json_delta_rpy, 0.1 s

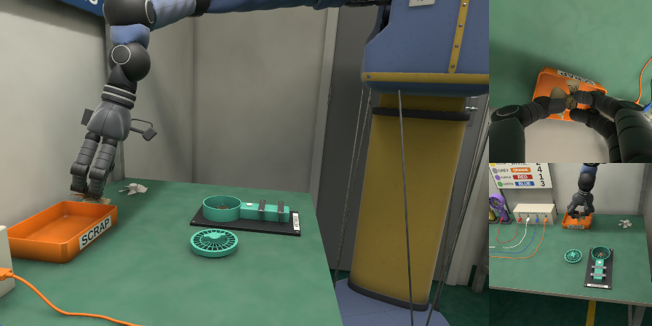R 888 -568 89, 31 -11 -94, 76 62 18, 7, tips 0 -18 159, 15 13 162, -15 9 160. Base. Camera 1256 -57 304, -87 -43 -25, -46 89 5

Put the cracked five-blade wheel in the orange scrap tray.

{"arm": {"position": {"x": 7.5, "y": -6.3, "z": -0.7}, "rotation": {"roll": 2.0, "pitch": 2.9, "yaw": -3.3}, "grip": 0.00}}
